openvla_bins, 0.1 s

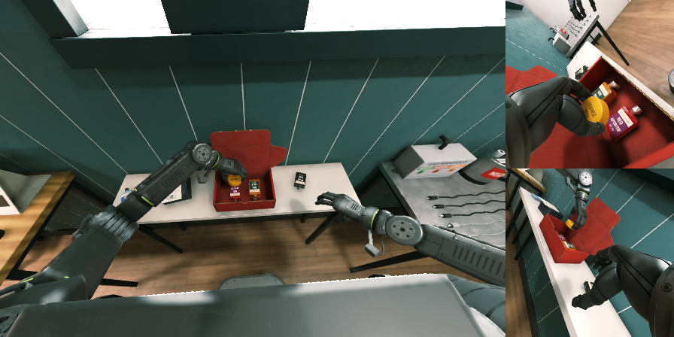R 248 143 567, -26 34 90, -65 -76 10, 64, tips 13 1 105, 18 77 106, 3 78 105, -10 78 102, -22 76 91. L -73 43 675, 0 51 86, -100 6 -4, 47, tips 13 -9 104, 18 -68 105, 3 -70 105, -10 -65 102, -23 -63 92. Base. Head -4 53. Camera 1492, -1 -60 -80

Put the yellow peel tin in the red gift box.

126 128 127 128 129 128 203 128 128 128 128 128 128 128 128 128 128 128 128 128 128 128 127 128 128 128 128 128 102 128 128 128 128 128 128 128 128 128 128 128 128 128 128 128 128 129 128 128 128
